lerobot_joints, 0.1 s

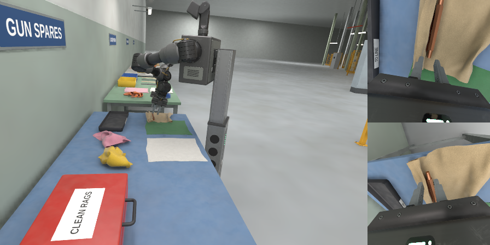R joints 81 34 -122 114 -40 -26 39, 438 -174 868, 16 25 -96, -85 -46 -26, 26. L joints 77 -16 -119 101 -76 -32 147, 367 -42 868, 29 0 -96, -85 -46 -26, 27. Torso joints 846. Base. Camera -291 1475 1351, 26 -91 -32, -95 -30 7
{"right_j1.pos": 81.0, "right_j2.pos": 33.8, "right_j3.pos": -122.3, "right_j4.pos": 113.6, "right_j5.pos": -39.6, "right_j6.pos": -25.5, "right_j7.pos": 39.4, "right_grip.pos": 24, "left_j1.pos": 76.7, "left_j2.pos": -15.7, "left_j3.pos": -118.8, "left_j4.pos": 100.9, "left_j5.pos": -76.2, "left_j6.pos": -32.3, "left_j7.pos": 147.3, "left_grip.pos": 25, "t1.pos": 845.7, "forward.pos": 0.0, "left.pos": 0.0, "turn_left.pos": 0.0}

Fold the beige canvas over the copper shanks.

{"right_j1.pos": 81.4, "right_j2.pos": 32.8, "right_j3.pos": -122.8, "right_j4.pos": 112.7, "right_j5.pos": -39.8, "right_j6.pos": -24.3, "right_j7.pos": 40.1, "right_grip.pos": 24, "left_j1.pos": 76.7, "left_j2.pos": -14.9, "left_j3.pos": -118.7, "left_j4.pos": 100.8, "left_j5.pos": -75.3, "left_j6.pos": -32.5, "left_j7.pos": 146.1, "left_grip.pos": 25, "t1.pos": 846.6, "forward.pos": 0.0, "left.pos": 0.0, "turn_left.pos": 0.0}
